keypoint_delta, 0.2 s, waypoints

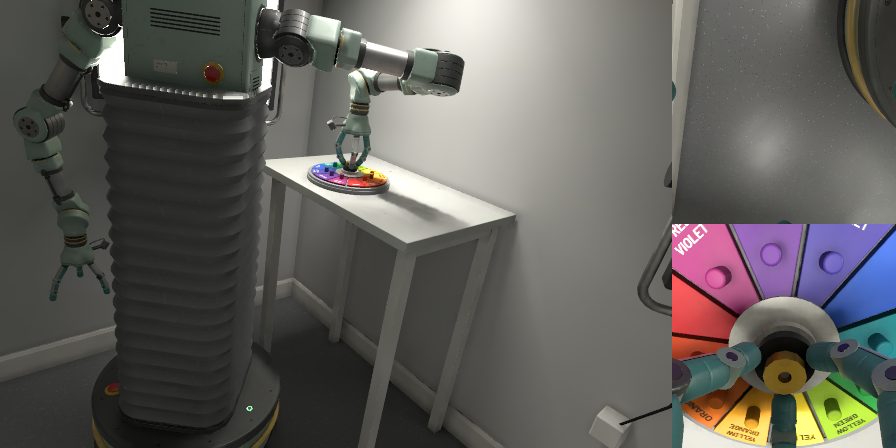R 96 367 1393, 0 100 0, -4 0 100, 35, tips 0 -26 147, 22 13 147, -22 13 146. L -692 832 1253, 0 100 0, 100 0 -5, 142, tips 0 82 147, 71 -41 147, -71 -41 147. Base. Camera 1288, 5 38 92, 99 -13 0

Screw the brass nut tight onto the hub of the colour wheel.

R500500500499500509502500491t500504500i496498500m503498500 L500500500 B500500500
